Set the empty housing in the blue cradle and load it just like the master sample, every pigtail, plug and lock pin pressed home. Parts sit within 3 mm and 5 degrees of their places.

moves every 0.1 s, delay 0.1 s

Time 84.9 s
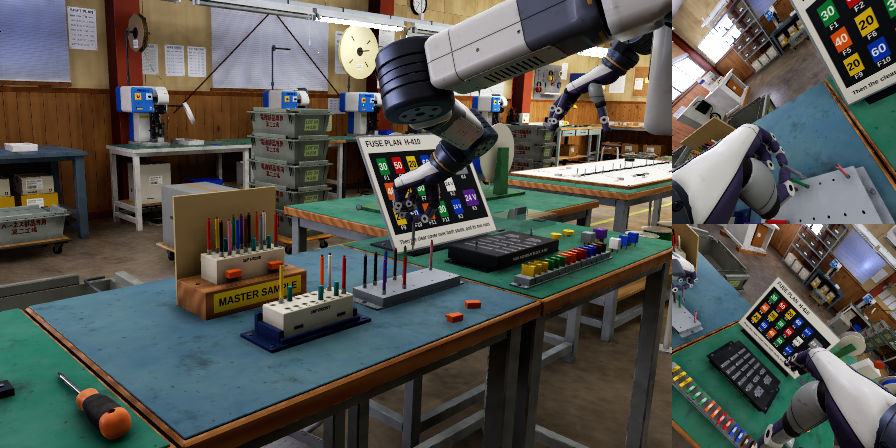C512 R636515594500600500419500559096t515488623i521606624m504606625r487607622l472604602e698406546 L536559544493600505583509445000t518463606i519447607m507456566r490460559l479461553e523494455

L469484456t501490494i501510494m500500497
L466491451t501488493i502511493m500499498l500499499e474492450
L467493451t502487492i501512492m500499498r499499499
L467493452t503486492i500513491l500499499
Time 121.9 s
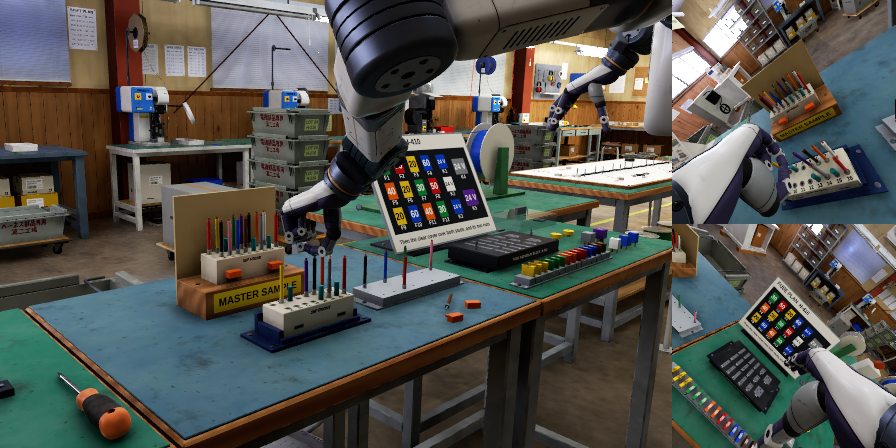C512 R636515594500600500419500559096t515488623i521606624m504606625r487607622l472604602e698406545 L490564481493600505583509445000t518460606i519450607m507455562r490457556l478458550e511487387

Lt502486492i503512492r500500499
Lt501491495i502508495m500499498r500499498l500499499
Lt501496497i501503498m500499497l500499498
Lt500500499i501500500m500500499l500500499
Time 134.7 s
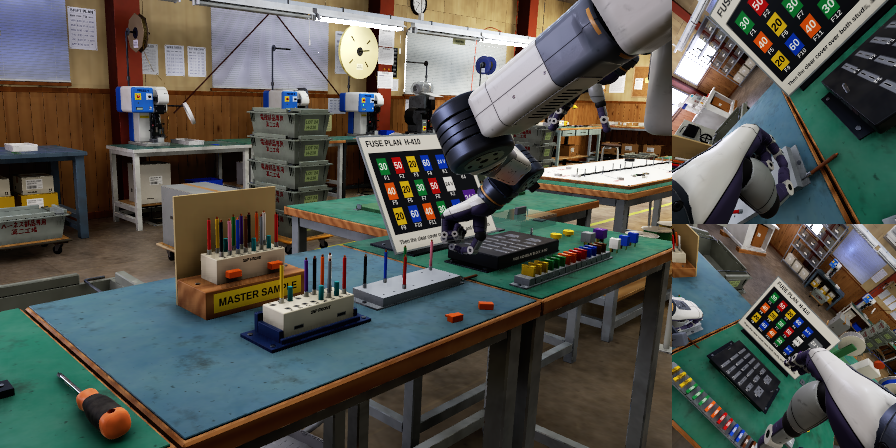C512 R636515594500600500419500559096t515488623i521606624m504606625r487607622l472604602e698406546 L565582555488599494571504430000t517462606i519449607m506456568r490458560l478460555e550514469

L511519511508499494500t500509501i498487501e509506501
L510521509507499495500m500500502r500501503l500500502e509503503
L508524507505500497500m500500502e511503505
L505524504r500500501e512504504
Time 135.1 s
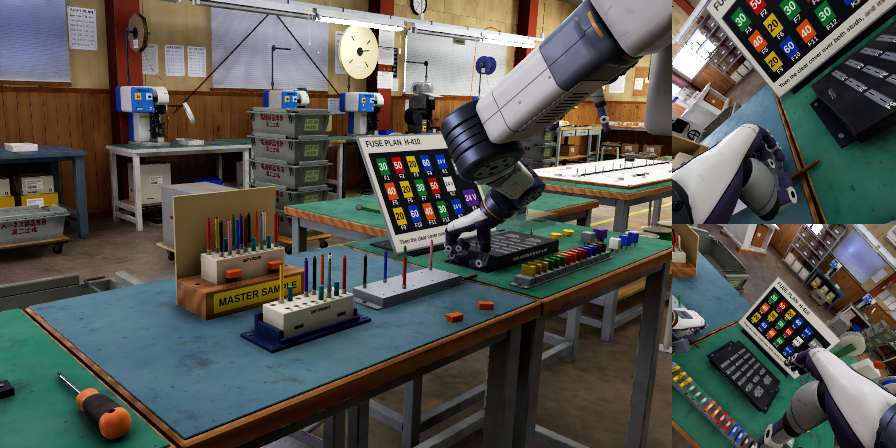C512 R636515594500600500419500559096t515488623i521606624m504606625r487607622l472604602e697406546 L569588559494600502572505431010t517470607i518436608m506455572r490460565l478460557e553516470

L502521502501500499500m500500502e511504503
L500513500e506502502
L500506500m500501501l501501501
hold
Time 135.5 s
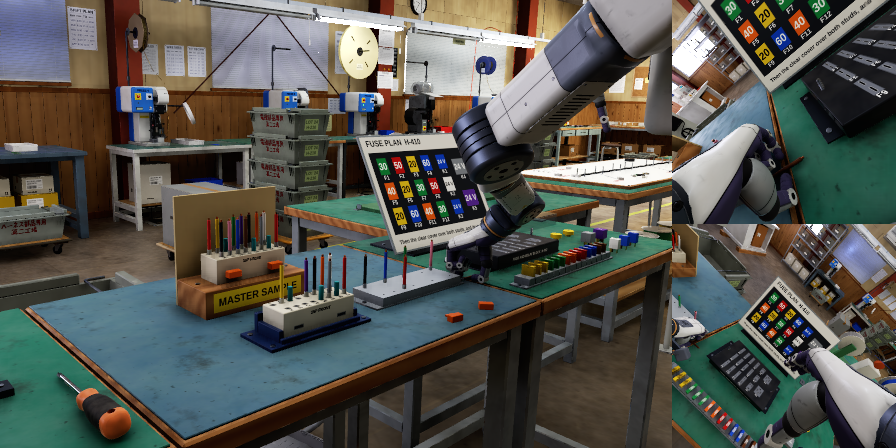C512 R636515594500600500419500559096t515488623i521606624m504606625r487607622l472604602e697406546 L570596560496600504572506431010t517470606i517435608m507456574r490460566l478460558e557517471

Lt501501501
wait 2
L499501500
Lt501496501i500505500
L500500500i501505500
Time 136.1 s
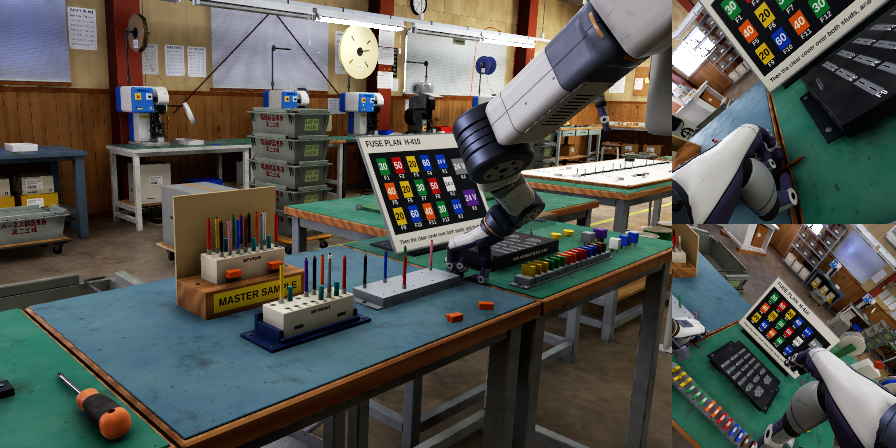C512 R636515594500600500419500559096t515488623i521606624m504606625r487607622l472604602e698406546 L570596560496600504572506431009t517470606i518436608m507457574r490460566l479461559e556517471

Li501505500
Lt501498500i501505500
Lt500498500i500505500
Li500505500
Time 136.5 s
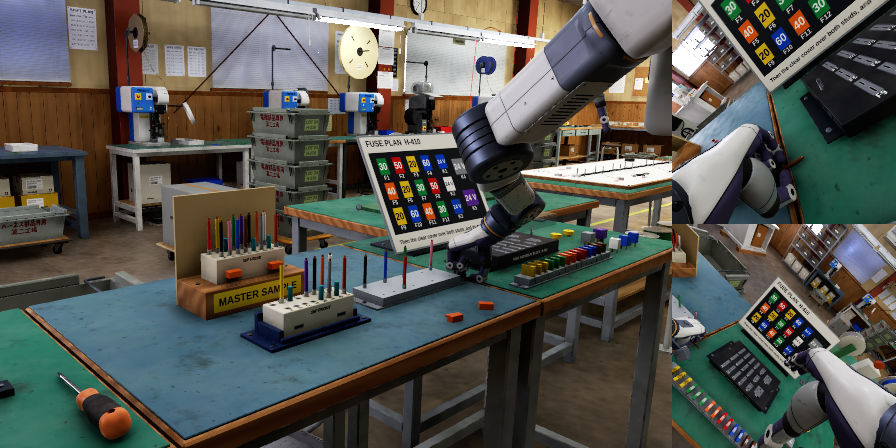C512 R636515594500600500419500559096t515488623i521606624m504606625r487607622l472604602e698406546 L570596560496600504572506431001t518466606i519443608m507457574r490460566l479461559e556517471

Lt500498500i501505500
Lt500497500i501505500
L500501500t500497500
Lt500500499i500501499
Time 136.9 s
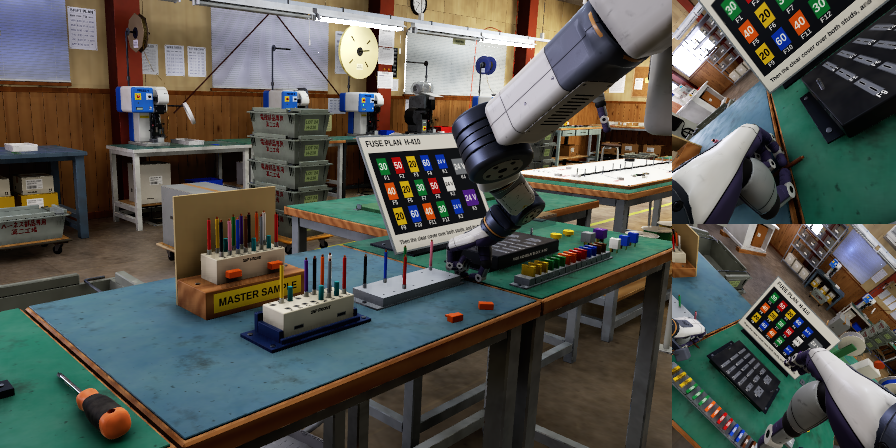C512 R636515594500600500419500559096t515488623i521606624m504606625r487607622l472604602e698406546 L570596560496600504572506431000t518464607i519447608m507457574r490460566l479461559e556517471

Lt500498498i500503498m500500498r500500498l500500499
Lt500497497i500504497m500500497r500500497l501500497
Lm500500497
Lt501496498i501504498m500500497r500500497l501499497
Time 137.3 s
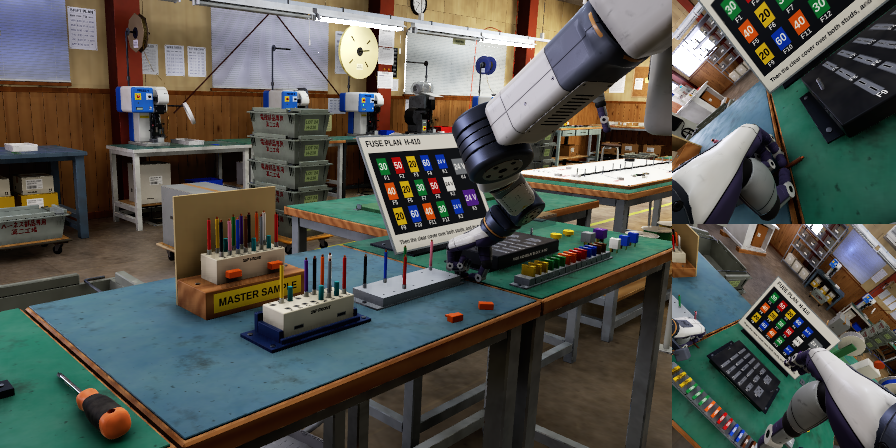C512 R636515594500600500419500559096t515488623i521606624m504606625r487607622l472604602e698406546 L570596560496600504572506431000t517464605i519448607m507457571r490460564l479461557e556517471

Lt501496499m500500497r500500497
Lm500500497l500500498
Lm500500497r500500497l500500498
L500500500
